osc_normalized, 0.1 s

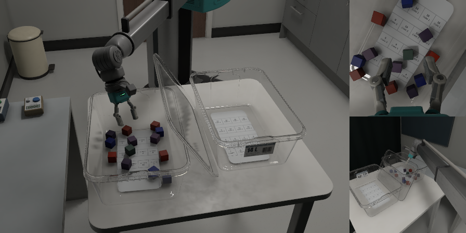R 399 -1070 887, 42 -13 -90, -27 -96 1, 42. Camera 1029 -1742 1578, -45 66 -60, 83 56 0

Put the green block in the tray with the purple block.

[-0.002, -0.001, 0.059, 0.000, 0.000, 0.000, -0.20]
